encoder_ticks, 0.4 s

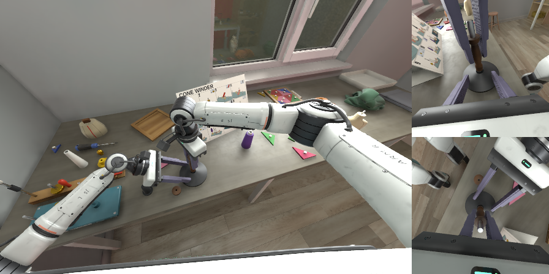R joints 78 6 -90 84 -102 88 -47, 434 32 871, 0 -1 -100, 82 58 0, 27. L joints 15 36 -33 98 -95 59 -63, 429 64 810, 13 -81 -58, -99 -16 0, 67. Torso joints 386. Base. Camera 147 -5 1352, 66 -4 -75, -6 -100 0
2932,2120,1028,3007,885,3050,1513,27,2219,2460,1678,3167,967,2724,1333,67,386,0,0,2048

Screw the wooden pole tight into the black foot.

2898,2123,1074,3013,843,3082,2055,0,2220,2457,1672,3164,957,2723,1338,67,384,0,0,2048
